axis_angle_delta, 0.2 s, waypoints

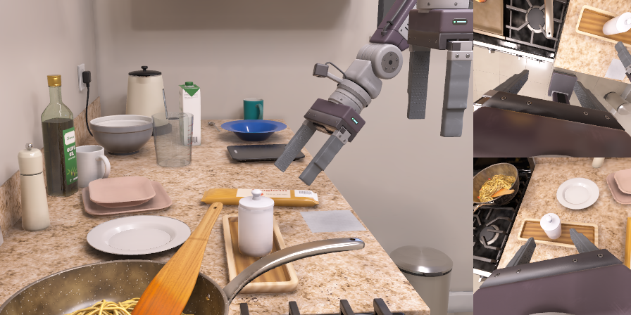R 626 19 155, 63 23 -74, 34 -94 0, 84. L 483 279 299, 0 0 -100, 0 -100 0, 110. Camera 802 1035 447, -6 -97 -25, -100 7 0

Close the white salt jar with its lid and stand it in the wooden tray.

right position: -0.8 -0.3 1.5; rotation: 0.24 0.75 0.62 0.7
left position: 0.1 0.0 0.0; rotation: 0.56 -0.83 -0.01 0.1
